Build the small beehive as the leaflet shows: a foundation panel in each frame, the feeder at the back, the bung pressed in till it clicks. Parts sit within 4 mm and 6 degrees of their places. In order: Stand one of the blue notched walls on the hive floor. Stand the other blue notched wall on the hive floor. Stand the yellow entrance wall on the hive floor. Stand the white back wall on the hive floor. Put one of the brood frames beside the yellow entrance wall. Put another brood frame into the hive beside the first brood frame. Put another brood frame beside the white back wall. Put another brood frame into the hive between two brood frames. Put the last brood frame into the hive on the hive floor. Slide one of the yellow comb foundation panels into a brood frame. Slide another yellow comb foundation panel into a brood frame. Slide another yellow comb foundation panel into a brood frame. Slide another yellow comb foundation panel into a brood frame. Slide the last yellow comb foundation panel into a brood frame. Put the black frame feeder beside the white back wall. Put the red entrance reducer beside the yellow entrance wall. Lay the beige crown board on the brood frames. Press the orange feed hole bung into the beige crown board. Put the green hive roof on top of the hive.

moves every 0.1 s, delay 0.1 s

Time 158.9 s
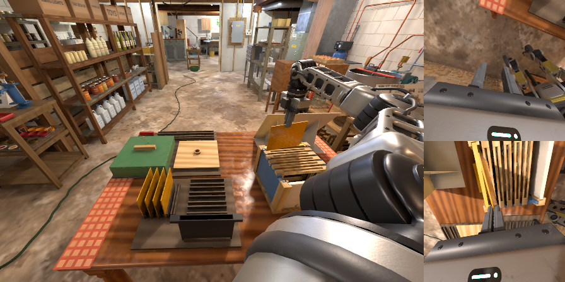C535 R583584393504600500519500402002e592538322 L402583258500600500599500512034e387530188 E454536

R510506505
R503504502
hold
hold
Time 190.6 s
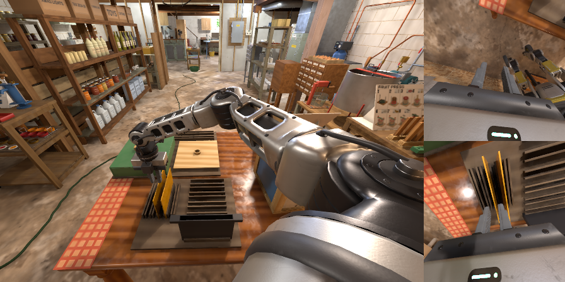C535 R447624351500600499600500502018e513541340 L402584258500600500599500512034e387530188 E454536

R499516500501500500500
R499512500
R500508500
hold
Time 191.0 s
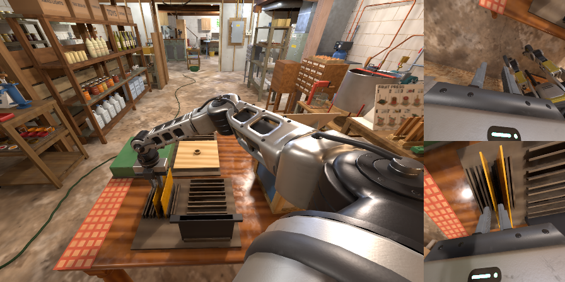C535 R447630351500600500600500502018e511545339 L402584258500600500599500512034e387530188 E454536

R500501500
R500500500500500500482
hold
hold
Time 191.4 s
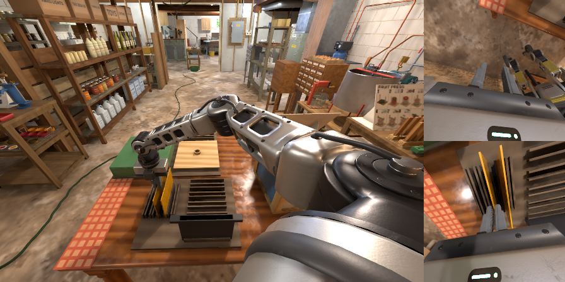C535 R447631351500600500600500502002e511545339 L402584258500600500599500512034e387530188 E454536

hold
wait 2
R500489500
R500477500e503483503
R500469500
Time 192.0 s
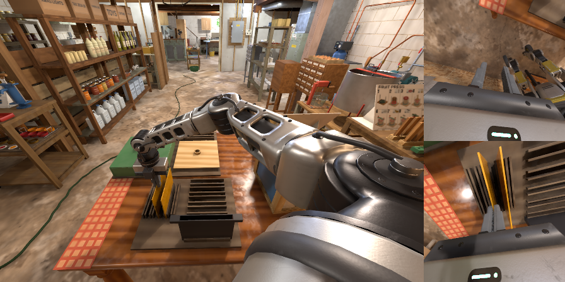C535 R447627351500600500600500502002e512544339 L402584258500600500599500512034e387530188 E454536

R500466500
R501459500
R503452501500501500500
R508449501500503500500
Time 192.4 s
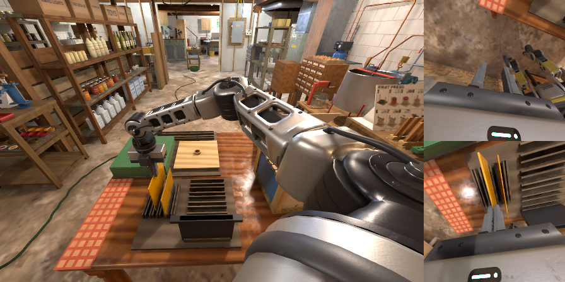C535 R447611351500600500600500502002e515535341 L402584258500600500599500512034e387530188 E454536

R515451502500505499500
R523455503500507499500
R531460504499509499500
R540468505499511499500
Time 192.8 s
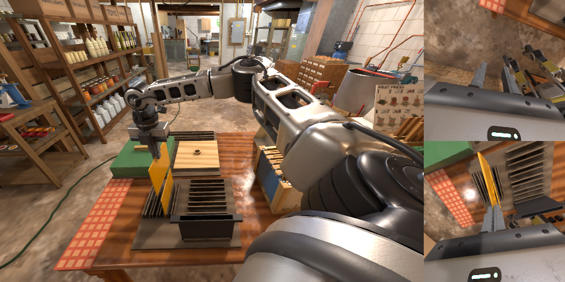C535 R456590352500600501600500493002e524525342 L402584258500600500599500512034e387531188 E454536

R546476506500513499500e545487500
R549485507501515499500
R551493507500515499500
R553499508500515499500
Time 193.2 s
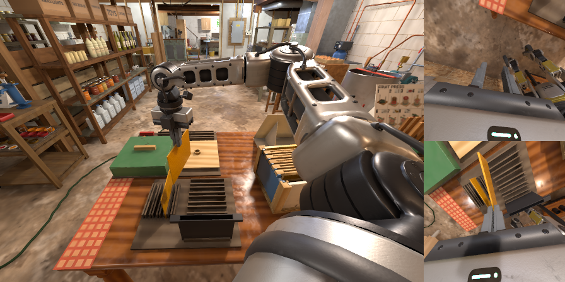C535 R476580355501600501596500473002e543519343 L402584258500600500599500512034e387530188 E454536

R553501508500515499500
R552502507500516499500
R552502507500516499500
R552502507501515499500
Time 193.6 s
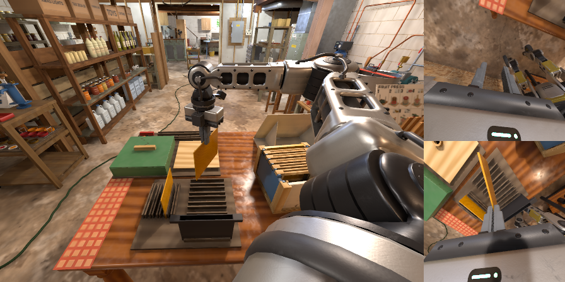C535 R499581359502600501587499451002e565524339 L402584258500600500599500512034e387530188 E454536

R552502507501515499500
R552502507500515499500
R552502507500515499500
R553502508501515499500
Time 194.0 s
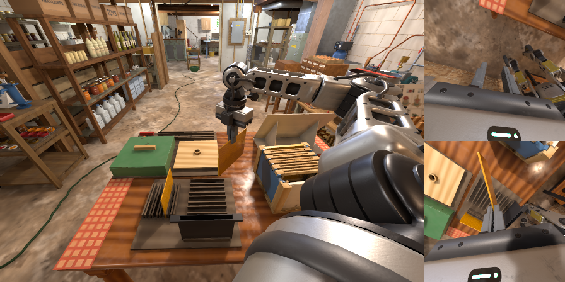C535 R522582362503600501574499432002e583533330 L402584258500600500599500512034e387530188 E454536

R553502508501515499500
R552501507500515499500e522520475
R552502507500515499500e518522476
R552502507500515499500e516515477
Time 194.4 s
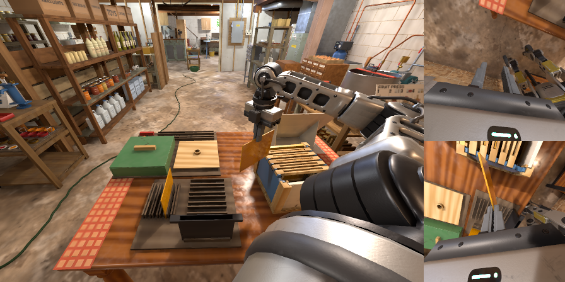C535 R545582365503600501556499417002e595542319 L402584258500600500599500512034e387530188 E454536

R552503507500516499500e516504477
R552502507501516499500e515496478
R552501507501515499500e514490479
R551501508501514499500e510491484
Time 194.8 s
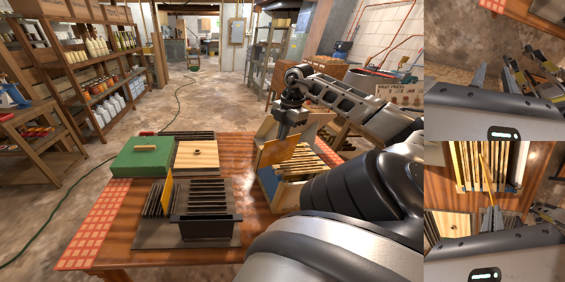C535 R568583368504600501535500406002e602545308 L402584258500600500599500512034e387530188 E454536

R548501507501514499500
R540502506500512499500
R532503504500509499500
R519504503501506500500
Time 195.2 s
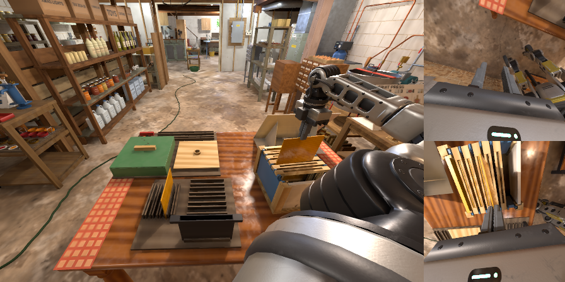C535 R588585371505600500516499401002e605543303 L402584258500600500599500512034e387531188 E454536

R508506501
R502505500
hold
hold
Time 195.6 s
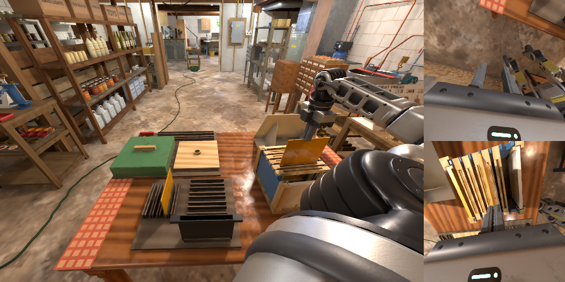C535 R592587371505600501512500401002e606543301 L402584258500600500599500512034e387531188 E454536

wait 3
R500499500500500497500
R500497500500500495500
R500497500500500496500
R500498500500500498500
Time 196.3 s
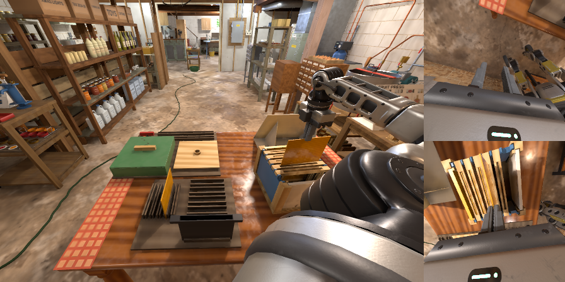C535 R592586371510600501512500401002e606542302 L402584258500600500599500512034e387530188 E454536

hold
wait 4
R499502501
R499505501
R500506501
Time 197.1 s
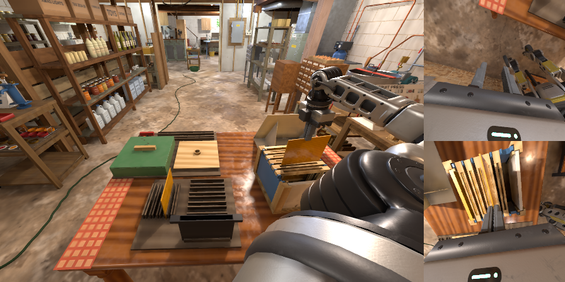C535 R592586371511599501512500401002e606542302 L402584258500600500599500512034e387531188 E454536

R500506500
R498506500
R497505500
R498505500
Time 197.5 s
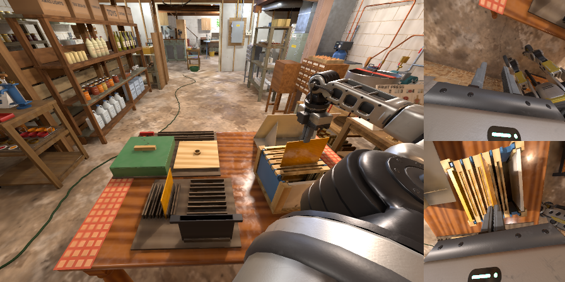C535 R591589372511599501512500401002e606542302 L402584258500600500599500512034e387531188 E454536

R500507500
R504513500500500502500e501505497
R506519500500500504500e501507497
R505527501500500504500e501506496
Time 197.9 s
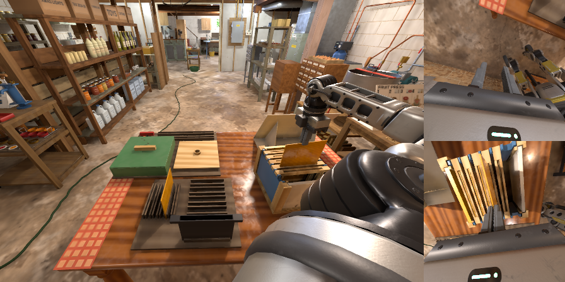C535 R591592372510600501512500401002e606543302 L402584258500600500599500512034e387530188 E454536

R503534500
R501537500
R501537500
R500531500e498504503
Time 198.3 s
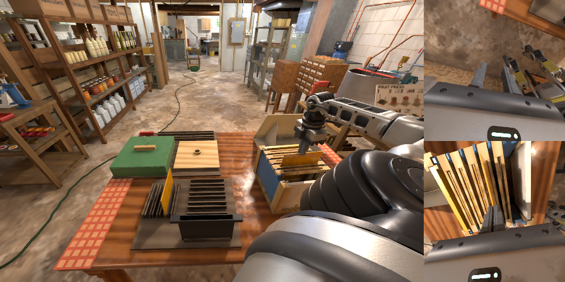C535 R593606372506600501512500401002e606544301 L402584258500600500599500512034e387530188 E454536

R500524500
R500517500
R500511500
R500505500
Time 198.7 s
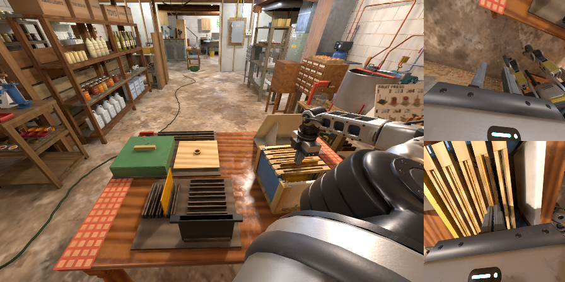C535 R593618372506600501512500401002e605545303 L402584258500600500599500512034e387530188 E454536

hold
hold
R500500500500500500516
hold
